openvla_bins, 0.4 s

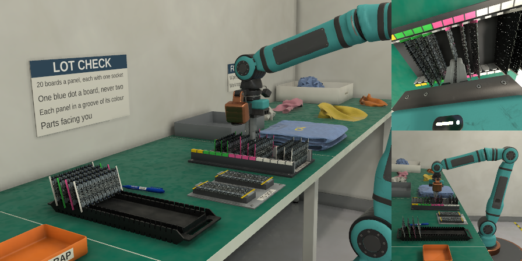R 181 17 1461, 3 98 20, 84 9 -54, 4. Camera 407, -3 -98 -20

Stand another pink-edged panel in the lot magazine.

128 135 129 128 128 128 0
